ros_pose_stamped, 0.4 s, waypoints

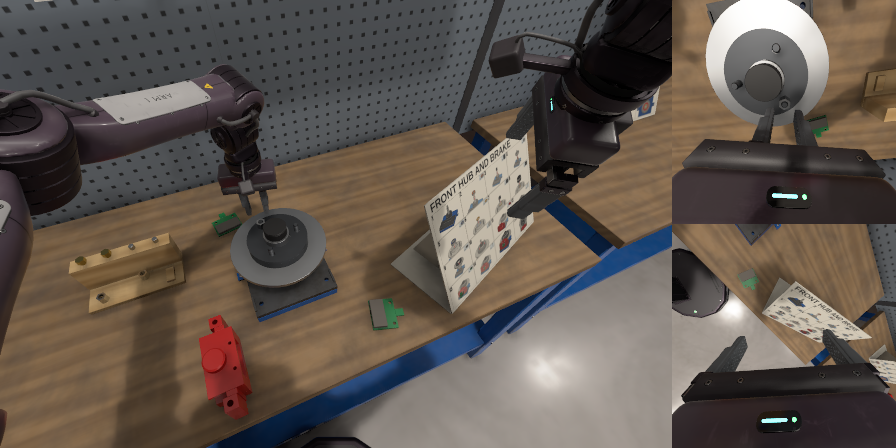R 443 -235 454, 29 0 -96, 94 -19 28, 110. L 622 181 183, 0 0 -100, -17 98 0, 28. Base. Head 0 50. Camera 133 -1 720, 63 0 -77, 0 -100 0
right_pose: {position: {x: 0.4435, y: -0.2350, z: 0.4541}, orientation: {x: 0.764, y: 0.629, z: 0.113, w: 0.093}}
right_gripper: {position: 0.1100}
left_pose: {position: {x: 0.6224, y: 0.1810, z: 0.1830}, orientation: {x: 0.087, y: -0.996, z: 0.000, w: 0.001}}
left_gripper: {position: 0.0281}
base: {forward: 0.0000, left: 0.0000, turn_left: 0.000}
head: {pan: -0.001, tilt: 0.879}

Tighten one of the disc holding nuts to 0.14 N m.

right_pose: {position: {x: 0.4437, y: -0.2350, z: 0.4540}, orientation: {x: 0.764, y: 0.629, z: 0.113, w: 0.093}}
left_pose: {position: {x: 0.6220, y: 0.1810, z: 0.1733}, orientation: {x: 0.087, y: -0.996, z: -0.001, w: -0.001}}
left_gripper: {position: 0.0251}
base: {forward: -0.0001, left: 0.0000, turn_left: 0.000}
